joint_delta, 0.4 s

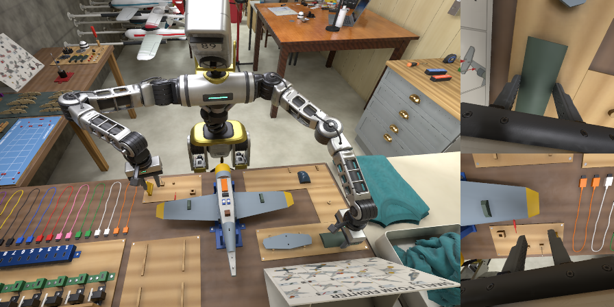R joints 109 68 -109 123 95 -85 44, 360 -270 177, 0 0 -100, 18 -98 0, 36. L joints 79 37 -107 36 104 -69 -93, 563 421 15, 0 0 -100, -100 0 0, 54. Torso joints 475. Base. Camera 870 -34 851, -69 7 -72, 11 99 0

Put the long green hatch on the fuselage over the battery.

L580587481762438487791498 B500500500
